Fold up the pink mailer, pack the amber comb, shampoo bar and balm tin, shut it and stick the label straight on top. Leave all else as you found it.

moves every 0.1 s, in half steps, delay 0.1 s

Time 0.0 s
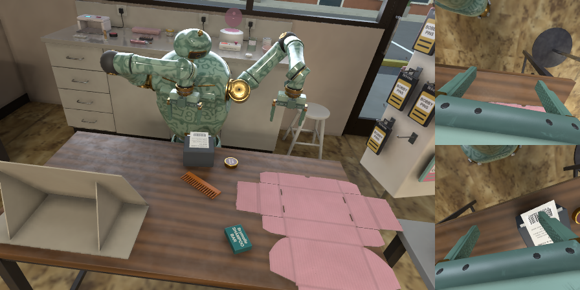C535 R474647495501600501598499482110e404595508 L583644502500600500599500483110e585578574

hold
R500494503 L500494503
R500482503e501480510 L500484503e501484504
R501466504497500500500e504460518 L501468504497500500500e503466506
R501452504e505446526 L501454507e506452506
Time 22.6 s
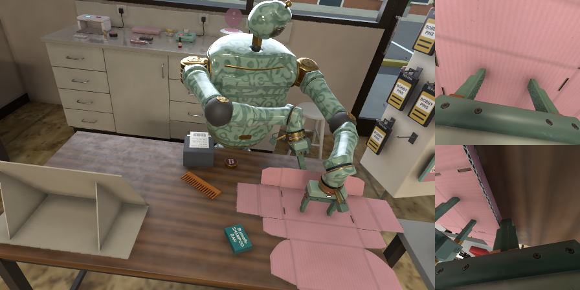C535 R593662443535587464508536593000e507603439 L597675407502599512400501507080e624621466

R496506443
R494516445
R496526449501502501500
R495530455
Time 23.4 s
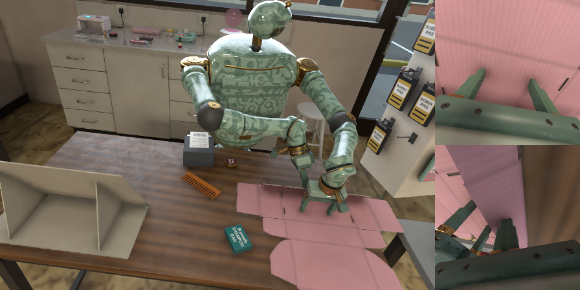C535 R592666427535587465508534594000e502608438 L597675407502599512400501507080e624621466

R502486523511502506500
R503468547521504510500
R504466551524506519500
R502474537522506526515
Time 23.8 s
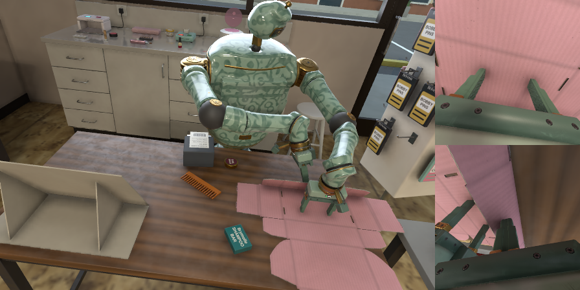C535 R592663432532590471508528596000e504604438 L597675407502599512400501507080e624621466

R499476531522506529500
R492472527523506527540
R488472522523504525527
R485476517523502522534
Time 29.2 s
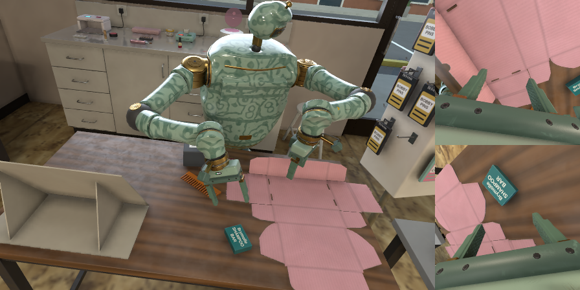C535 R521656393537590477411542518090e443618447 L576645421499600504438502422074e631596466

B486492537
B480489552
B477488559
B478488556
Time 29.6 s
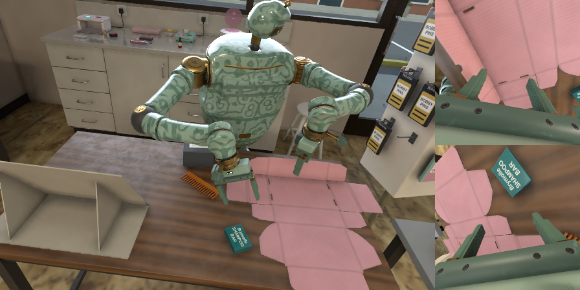C535 R532656397539590481410542509090e449618443 L584645430498600504445502416074e635596479

B481490547
B488494530
hold
hold
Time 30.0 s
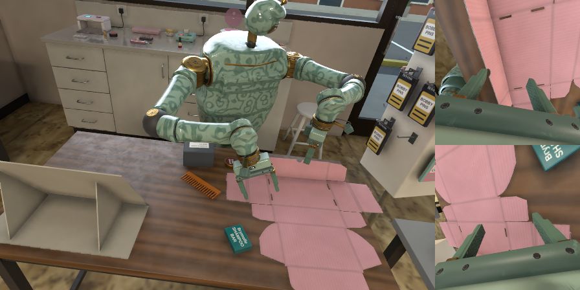C535 R547655405541590486409542497090e459618439 L593645444498600503457502410074e638596500

hold
hold
hold
hold
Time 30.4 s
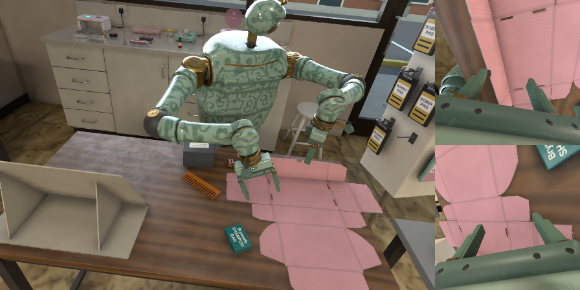C535 R547656405542590486409542497090e459618439 L594645444498600504457502410074e638596500

hold
R503512489 L517514517499482499500
R508524479 L533530535497462497500
R506528483 L543540542497452497500
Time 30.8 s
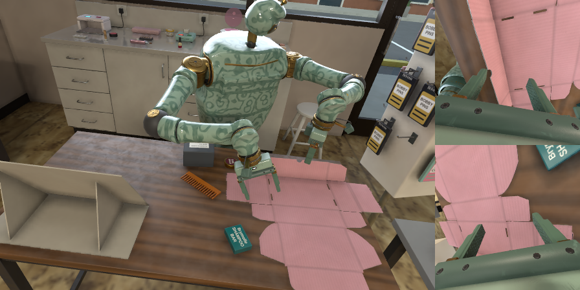C535 R547656404542590486409542497090e459618439 L595646445498600503461502408074e639597501

R503524494 L540538539497454497500
R497514500 L530530532497464497500
L522526523499476499500
L512542513500486500500
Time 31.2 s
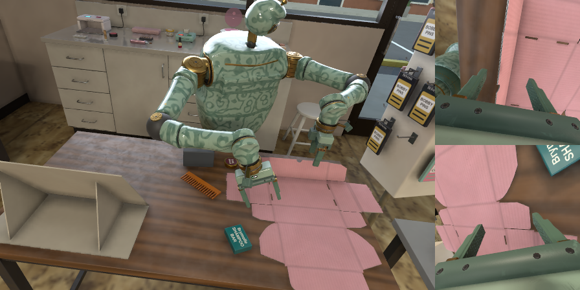C535 R548662402542590486409542497090e461621439 L603654453500600500492500400074e648599510

L504564504500494500496
L499572499
L499562496500502500476
L500538492
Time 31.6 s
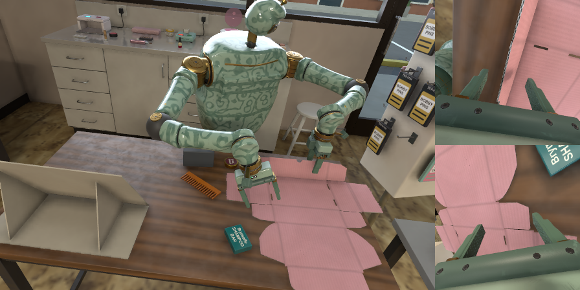C535 R548662401541590486409542497090e461621439 L604665454500600500498500400070e649606511

L500514486500500500477
L499502482
L498500483500500500477
L498502483
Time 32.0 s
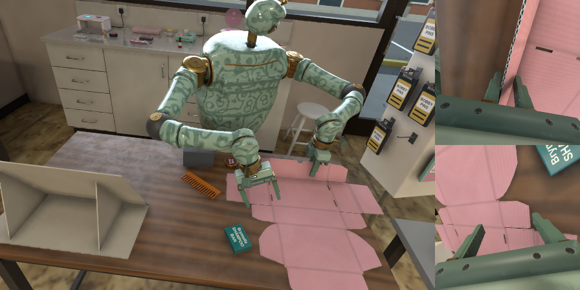C535 R548662402542590486409542497090e461621439 L605671452500600500498500400023e647609510

L499504484
L500504489
hold
hold
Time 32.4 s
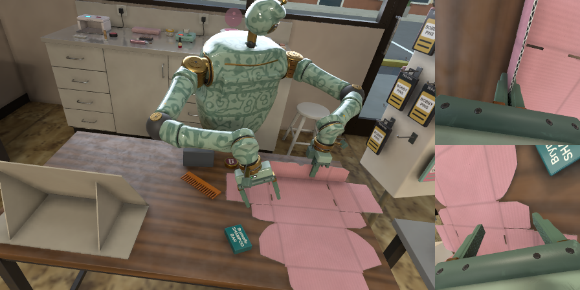C535 R548662402542590486409542497090e461621440 L604670449500600500498500400003e645610508

hold
R500508500 L501494501498500504500
R500520497 L501482501500500508500
R500524497 L501472501500500511500
R499520499 L501470501501500510500
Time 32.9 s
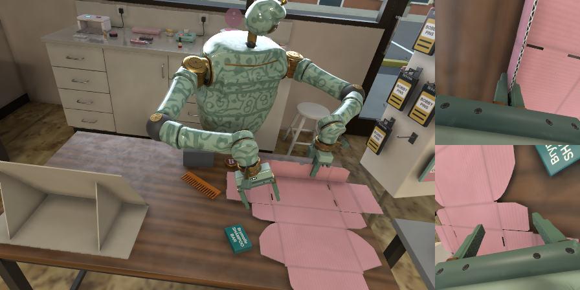C535 R548664401541590486409541497090e461622440 L605669448497600500498500400003e646609508

R497512500 L501482501501500507500
R500506500 L500492500
R513500499
R527498499 L499498501
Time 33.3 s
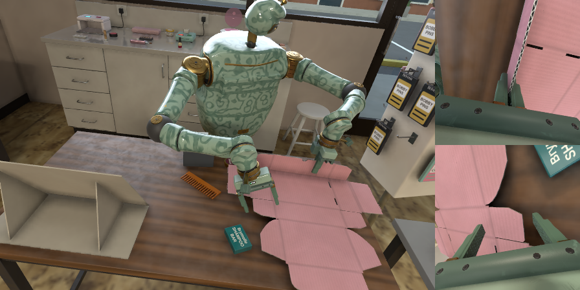C535 R548667401541590486409542497090e461624440 L605665448492600500498500400003e647608509

R534498501
R531498501500500500495 L499502501
R523496501 L499510501500500497500
R516494502500500497493 L494520500500502494500
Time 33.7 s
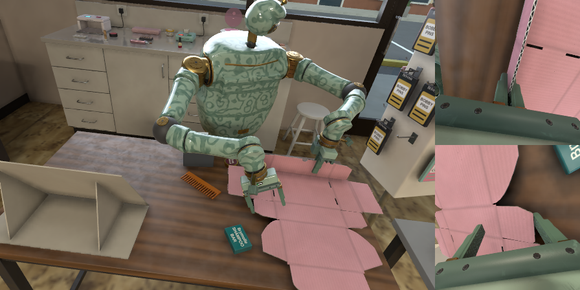C535 R553667401541590486409541497090e467624439 L605665448493600500498500400003e647608509

R510492502 L493526501500504492500
R508492500500500500484 L494524503500504492500
R513490499503502509500 L496516501
R518490499505502520480 L497506503
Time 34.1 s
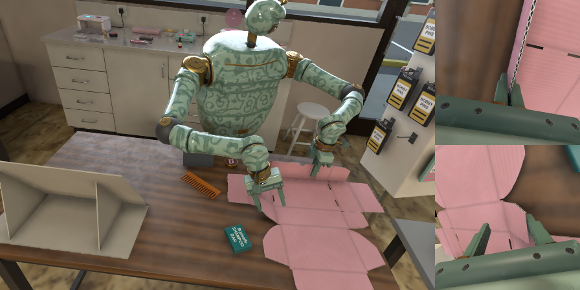C535 R556666400542590486409542497064e469623438 L605670448499600500499500400003e646609508

R517492498512502527500
R510496496515502530482
R504498496518502530500
R502498496516502532483
